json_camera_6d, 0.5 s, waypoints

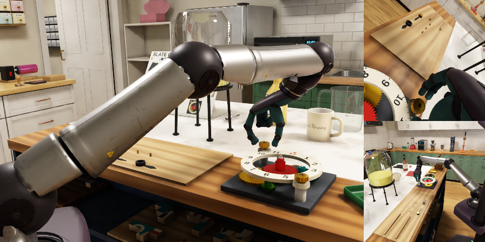R 212 50 906, 4 97 25, -84 -10 53, 37, tips 15 21 124, 24 72 125, 6 73 125, -10 40 66, -21 39 60. Base. Camera 359, -3 -97 -25
{"arm": {"position": [0.212, 0.050, 0.906], "rotation": [-0.540, 0.233, -0.809, -0.841, -0.102, 0.532], "gripper": 0.037, "thumb": [0.015, 0.021, 0.124], "index": [0.024, 0.072, 0.125], "middle": [0.006, 0.073, 0.125], "ring": [-0.010, 0.040, 0.066], "little": [-0.021, 0.039, 0.060]}, "base": [0.000, 0.000, 0.000]}

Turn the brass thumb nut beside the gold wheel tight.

{"arm": {"position": [0.212, 0.051, 0.904], "rotation": [-0.409, 0.240, -0.881, -0.912, -0.072, 0.404], "gripper": 0.037, "thumb": [0.015, 0.021, 0.124], "index": [0.023, 0.072, 0.125], "middle": [0.006, 0.074, 0.126], "ring": [-0.010, 0.040, 0.065], "little": [-0.021, 0.039, 0.060]}, "base": [0.000, 0.000, 0.000]}
